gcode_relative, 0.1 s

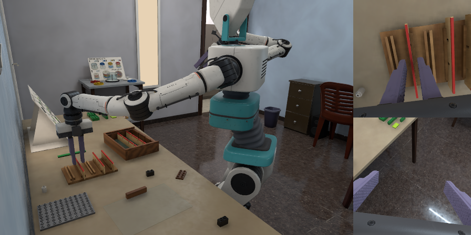R 352 -401 377, 68 3 -73, -7 -99 -11, 128. L 579 432 59, 0 0 -100, -52 -85 0, 22. Base. Camera -183 1135 553, 39 -87 -30, -91 -42 1

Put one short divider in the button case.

T2 G91 G1 X0.0 Y-0.1 Z-5.2
